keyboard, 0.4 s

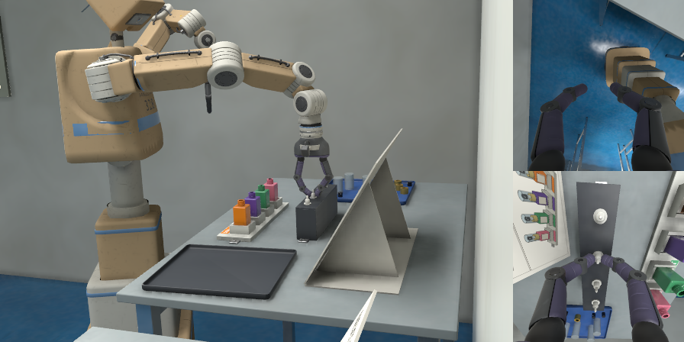R 129 404 1554, 0 100 0, -94 0 33, 7, tips 0 -13 145, 0 11 146. L -179 235 2146, 0 100 0, 8 0 -100, 34, tips 0 26 146, 0 -25 147. Base. Camera 1357, -1 21 98, 100 5 0

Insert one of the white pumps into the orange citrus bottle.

R> r3 x7
